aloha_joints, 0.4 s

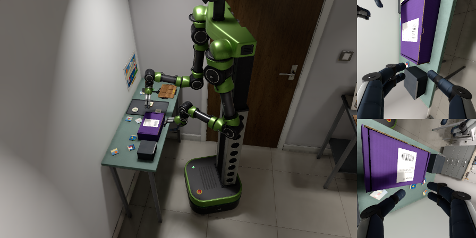R joints 8 -2 110 1 -97 -91, 488 -184 1043, 22 63 -74, -2 76 65, 44, tips 0 -31 145, 12 30 147, -12 30 147. L joints -47 -25 118 -6 -83 28, 358 17 997, 74 -26 -62, -58 20 -79, 44, tips 0 31 146, 12 -30 147, -12 -30 147. Torso joints 821. Base. Camera 438 1363 2364, -8 -72 -69, -99 16 -4
[-0.813, -0.433, 2.067, -0.096, -1.451, 0.481, 0.35, 0.000, 0.031, 0.146, 0.012, -0.030, 0.147, -0.012, -0.030, 0.147, 0.141, -0.041, 1.920, 0.021, -1.698, -1.584, 0.35, 0.000, -0.031, 0.145, 0.012, 0.030, 0.147, -0.012, 0.030, 0.147, 0.821, 0.000, 0.000, 0.000]

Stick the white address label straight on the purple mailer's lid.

done
